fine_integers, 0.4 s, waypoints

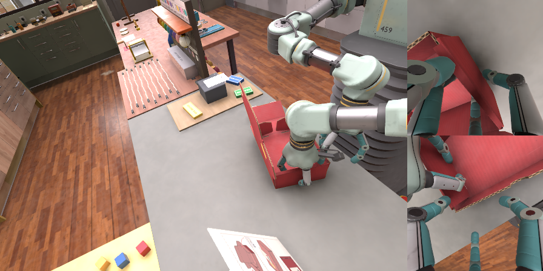R 445 129 72, 30 8 -95, -93 -18 -31, 100, tips 0 -58 146, 50 29 147, -50 29 147. L 558 118 31, 0 0 -100, 30 95 0, 34, tips 0 24 146, 22 -12 147, -22 -12 147. Base. Camera 864 428 650, -14 -72 -68, -89 39 -23
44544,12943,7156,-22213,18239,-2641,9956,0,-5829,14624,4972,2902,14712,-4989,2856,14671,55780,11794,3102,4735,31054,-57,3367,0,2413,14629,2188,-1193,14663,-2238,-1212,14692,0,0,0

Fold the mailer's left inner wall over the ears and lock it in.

44225,12168,4193,-23136,19191,-1696,8436,0,-3304,14716,5000,2930,14710,-5024,2895,14681,56260,11975,2687,4738,31088,-56,3066,0,2389,14635,1930,-1085,14649,-2060,-1109,14602,-2,-41,-1
